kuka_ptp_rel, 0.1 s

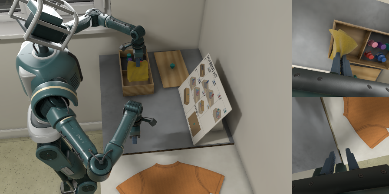R joints 58 62 -65 125 -104 94 66, 362 -247 168, 0 1 -100, -13 -99 -1, 30. L joints 76 48 -76 100 82 -96 46, 469 227 203, -1 0 -100, 9 100 0, 4. Torso joints 461. Base. Camera 206 -1177 1421, 15 68 -72, 98 -20 1

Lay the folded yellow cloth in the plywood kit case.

L: PTP_REL {A1 -0.66, A2 0.89, A3 -0.10, A4 -0.28, A5 -0.39, A6 0.75, A7 -1.15}
L: GRIP(0.0)
